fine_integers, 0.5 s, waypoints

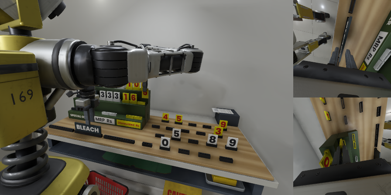R 473 -257 223, 4 -1 -100, -98 17 -4, 5. L 299 -10 93, 0 0 -100, 98 -18 0, 22. Base. Camera -298 -344 399, 96 10 -28, 11 -99 2
47265,-25657,22347,-20071,23880,-506,472,29938,-1018,9283,-24089,-20151,40,2179,0,0,0

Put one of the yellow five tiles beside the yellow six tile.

47256,-23535,21116,-20064,23861,-446,0,29935,-998,9294,-24091,-20153,40,2179,0,0,1
